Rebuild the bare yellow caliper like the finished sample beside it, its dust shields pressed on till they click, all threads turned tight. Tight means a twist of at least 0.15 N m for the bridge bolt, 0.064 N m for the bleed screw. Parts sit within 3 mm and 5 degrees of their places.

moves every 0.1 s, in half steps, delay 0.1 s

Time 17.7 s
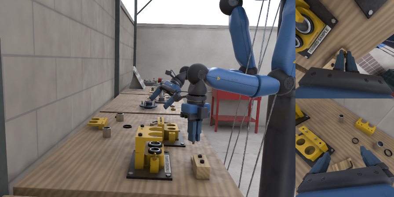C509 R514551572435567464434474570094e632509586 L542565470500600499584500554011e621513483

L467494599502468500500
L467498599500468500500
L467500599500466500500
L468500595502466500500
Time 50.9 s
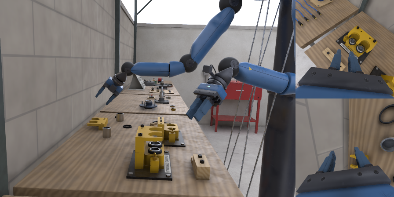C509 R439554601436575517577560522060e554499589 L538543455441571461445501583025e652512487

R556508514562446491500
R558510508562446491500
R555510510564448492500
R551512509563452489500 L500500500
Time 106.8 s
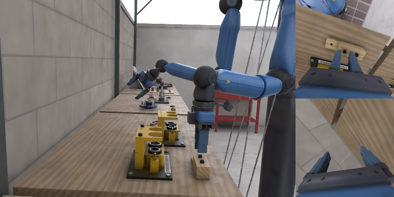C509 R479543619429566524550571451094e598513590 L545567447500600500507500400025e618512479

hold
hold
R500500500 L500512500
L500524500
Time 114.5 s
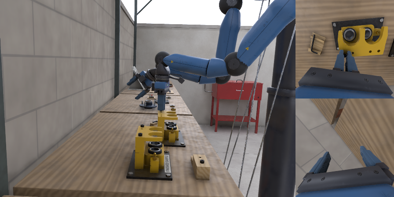C509 R479543619429566524550571451094e598513590 L518554545500600500460500408011e589498509

L499502504501608498500
L499502504501608498500
L499502504502610501500
L499502504502610501500
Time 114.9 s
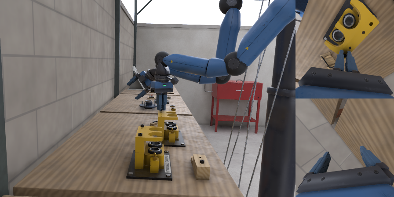C509 R479543619429566524550571451094e598513590 L518554545501600499406500467011e588498509

L501502504502610501500
L501502504502610501500
L501502504501608498500
L501502504501610498500
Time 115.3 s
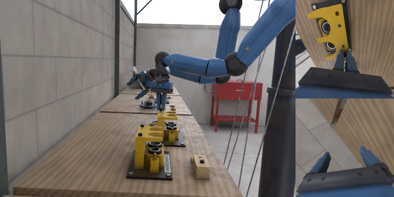C509 R479543619429566524550571451094e598513590 L517554545500600500412500547011e589498509

L501502504501610498500
L501502502502608499500
L501502502502608499500
L503502503500602500510
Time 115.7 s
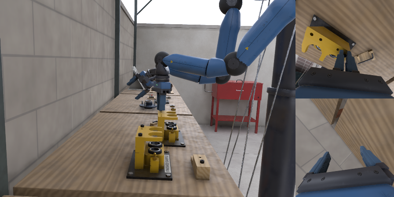C509 R479543619429566524550571451094e598513590 L517554545500600500474500597011e588498509

L503502503500560500509
L503502503501508498500
L501502502501454498500
L501502502500414500500
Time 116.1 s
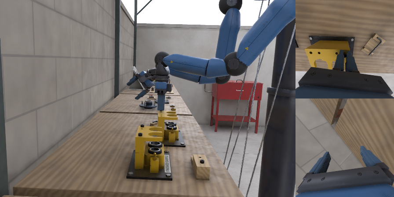C509 R479543619429566524550571451094e598513590 L517554545500600499517501598012e588498509

L502498500500396500500
L502498500500394500500
L500498498500394500500
L500498498500394500500
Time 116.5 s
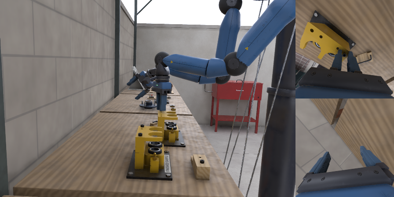C509 R479543619429566524550571451094e598513590 L518555545501600500448500585020e588498509

L500500500500392500500
L500500500500392500500
L500498500500394500500
L500498500498394499500
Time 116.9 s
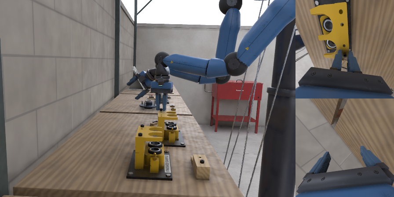C509 R479543619429566524550571451094e598513590 L518555545500600500402500520020e589498509

L500500500498394499500
L500500500500394500500
L500500500500394500500
L500498500500394500500
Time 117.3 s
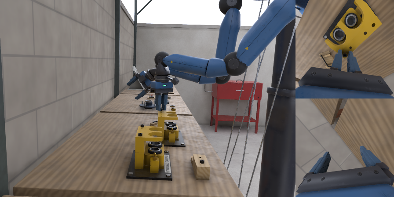C509 R479543619429566524550571451094e598513590 L517554545500600500418500443020e588498509

L502498501500394500500
L502500501500394500500
L500500500500394500500
L500498500500394500500
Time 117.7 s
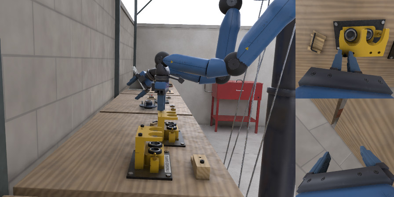C509 R479543619429566524550571451094e598513590 L518554545500600500485500401020e589498509

L500498500500394500500
L500500500498394499500
L500500500498394499500
L500498500500394500500
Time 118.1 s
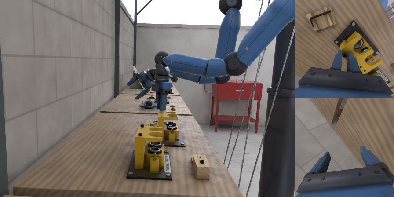C509 R479543619429566524550571451094e598513590 L517554545501600500561499421020e588498509

L500500500499394502500
L501500498499394502500
L502500501500394500500
L502498501500394500500
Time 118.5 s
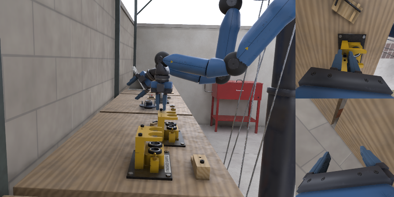C509 R479543619429566524550571451094e598513590 L517554545500600500599500490020e589498509

L500498500500394500500
L500500500500400500480
L500500500500434500500
L500498500500472500500
